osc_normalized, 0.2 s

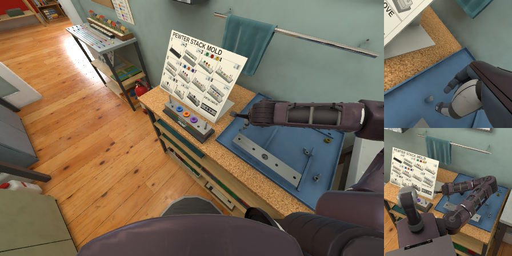R 446 -248 61, 1 0 -100, 88 -47 0, 10, tips 13 23 105, 12 56 106, 6 37 62, -9 34 55, -18 34 49. Base. Camera 123 -5 510, 57 -2 -82, -3 -100 0

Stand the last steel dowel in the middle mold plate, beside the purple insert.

[0.000, 0.000, 0.000, 0.000, 0.000, 0.000, 0.51, -0.007, -0.045, 0.005, 0.001, 0.064, 0.013, -0.006, 0.006, 0.061, 0.000, 0.000, 0.000, 0.000, 0.000, 0.000, 0.000, 0.000, 0.000]
